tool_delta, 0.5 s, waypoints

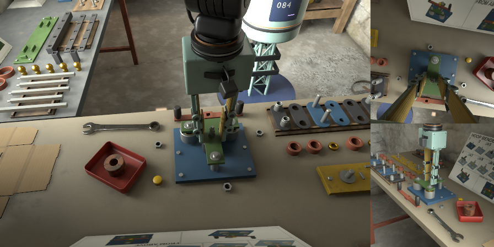R 44 477 382, 0 100 1, -100 0 -7, 39. Camera 562, -4 76 65, 100 5 0

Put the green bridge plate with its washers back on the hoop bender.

R499500504500500500511
